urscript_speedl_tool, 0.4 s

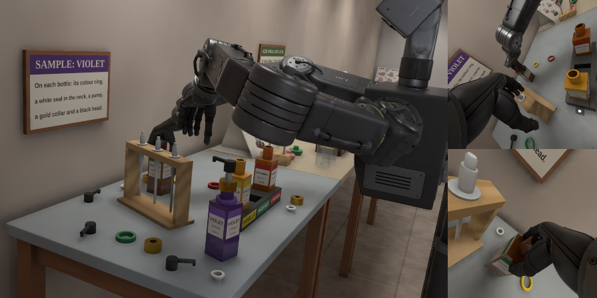R -143 339 1238, 0 100 0, -86 0 50, 45, tips 13 11 105, 18 68 105, 3 69 105, -11 69 102, -23 65 91. L -32 218 992, 0 100 1, 41 1 -91, 62, tips 13 -2 104, 18 -76 105, 3 -76 105, -11 -77 102, -24 -78 91. Base. Camera 1249, 2 24 97, 100 -9 0

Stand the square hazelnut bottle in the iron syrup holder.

speedl(in_tool([-0.008, -0.040, -0.095, 0.00, 0.00, 0.00]), a=5) # right
rq_move(161) # right
set_thumb([0.002, 0.005, -0.003]) # right
set_index([0.000, -0.009, -0.002]) # right
set_middle([0.000, -0.008, -0.001]) # right
set_ring([0.000, -0.003, -0.001]) # right
set_little([0.000, -0.008, 0.000]) # right
speedl(in_tool([-0.001, -0.001, 0.000, 0.00, 0.00, 0.00]), a=5) # left
rq_move(59) # left
set_thumb([0.000, 0.000, 0.000]) # left
set_index([0.000, 0.000, 0.000]) # left
set_middle([0.000, 0.000, 0.000]) # left
set_ring([0.000, 0.000, 0.000]) # left
set_little([0.000, 0.000, 0.000]) # left
set_base([0.000, 0.000, 0.000])
